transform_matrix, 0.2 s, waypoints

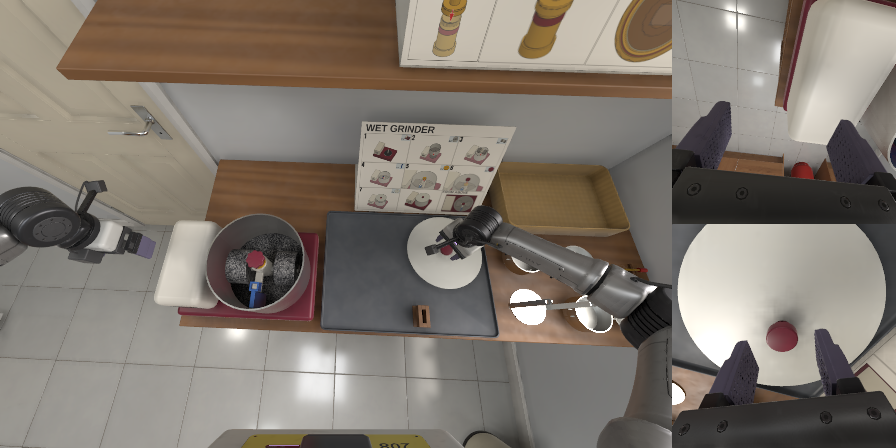R 435 -341 927, 0 0 -100, 84 54 0, 57. L 370 459 1131, 0 0 -100, -5 -100 0, 94. Base. Head 0 69. Camera 216 0 1672, 36 0 -93, 0 -100 0
right matrix: -0.542 0.840 0.002 0.435 0.840 0.542 -0.001 -0.341 -0.002 0.002 -1.000 0.927; gripper: 0.057
left matrix: 0.999 -0.047 0.000 0.370 -0.047 -0.999 -0.002 0.459 0.000 0.002 -1.000 1.131; gripper: 0.094
base: 0.000 0.000 0.000
head: 0.000 1.200

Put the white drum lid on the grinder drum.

right matrix: -0.542 0.840 0.004 0.436 0.840 0.542 -0.002 -0.350 -0.004 0.002 -1.000 0.922
left matrix: 0.999 -0.039 0.001 0.370 -0.039 -0.999 -0.002 0.459 0.001 0.002 -1.000 1.132
head: 0.005 1.198
